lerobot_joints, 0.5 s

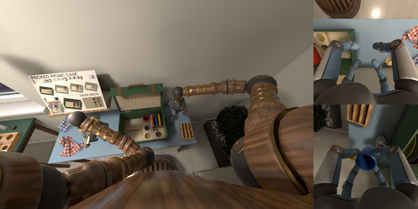R joints 51 76 -122 113 56 -76 18, 559 -262 248, 7 -18 -98, 57 82 -11, 55, tips 0 -36 178, 38 0 178, 0 39 178, -37 0 178. L joints 106 -31 -64 134 -30 -115 -105, 389 375 298, 0 0 -100, -71 71 0, 65, tips 0 42 179, 42 0 179, 0 -42 179, -42 0 179. Torso joints 633. Base. Camera 105 -11 1084, 53 -7 -84, -13 -99 0
{"right_j1.pos": 50.8, "right_j2.pos": 76.5, "right_j3.pos": -122.2, "right_j4.pos": 112.6, "right_j5.pos": 55.5, "right_j6.pos": -75.7, "right_j7.pos": 18.0, "right_grip.pos": 28, "right_thumb_x.pos": 0.0, "right_thumb_y.pos": -35.9, "right_thumb_z.pos": 177.9, "right_index_x.pos": 38.1, "right_index_y.pos": 0.0, "right_index_z.pos": 178.1, "right_middle_x.pos": -0.2, "right_middle_y.pos": 38.6, "right_middle_z.pos": 177.9, "right_ring_x.pos": -36.6, "right_ring_y.pos": 0.3, "right_ring_z.pos": 178.3, "left_j1.pos": 106.4, "left_j2.pos": -30.7, "left_j3.pos": -63.6, "left_j4.pos": 133.6, "left_j5.pos": -30.5, "left_j6.pos": -115.2, "left_j7.pos": -105.4, "left_grip.pos": 33, "left_thumb_x.pos": 0.0, "left_thumb_y.pos": 42.2, "left_thumb_z.pos": 178.8, "left_index_x.pos": 41.9, "left_index_y.pos": 0.0, "left_index_z.pos": 178.9, "left_middle_x.pos": 0.0, "left_middle_y.pos": -42.2, "left_middle_z.pos": 178.9, "left_ring_x.pos": -42.3, "left_ring_y.pos": 0.0, "left_ring_z.pos": 178.9, "t1.pos": 633.2, "forward.pos": 0.0, "left.pos": 0.0, "turn_left.pos": 0.0}

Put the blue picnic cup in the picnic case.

{"right_j1.pos": 46.2, "right_j2.pos": 75.7, "right_j3.pos": -119.7, "right_j4.pos": 118.4, "right_j5.pos": 56.5, "right_j6.pos": -81.3, "right_j7.pos": 26.1, "right_grip.pos": 21, "right_thumb_x.pos": 0.0, "right_thumb_y.pos": -28.8, "right_thumb_z.pos": 174.8, "right_index_x.pos": 26.6, "right_index_y.pos": 0.5, "right_index_z.pos": 173.7, "right_middle_x.pos": 0.5, "right_middle_y.pos": 28.4, "right_middle_z.pos": 173.8, "right_ring_x.pos": -25.1, "right_ring_y.pos": 0.6, "right_ring_z.pos": 173.8, "left_j1.pos": 106.4, "left_j2.pos": -30.7, "left_j3.pos": -63.7, "left_j4.pos": 133.7, "left_j5.pos": -30.5, "left_j6.pos": -115.2, "left_j7.pos": -105.3, "left_grip.pos": 33, "left_thumb_x.pos": 0.0, "left_thumb_y.pos": 42.4, "left_thumb_z.pos": 178.8, "left_index_x.pos": 42.3, "left_index_y.pos": 0.0, "left_index_z.pos": 179.2, "left_middle_x.pos": 0.0, "left_middle_y.pos": -42.7, "left_middle_z.pos": 179.2, "left_ring_x.pos": -42.8, "left_ring_y.pos": 0.0, "left_ring_z.pos": 179.2, "t1.pos": 632.6, "forward.pos": 0.0, "left.pos": 0.1, "turn_left.pos": 0.0}
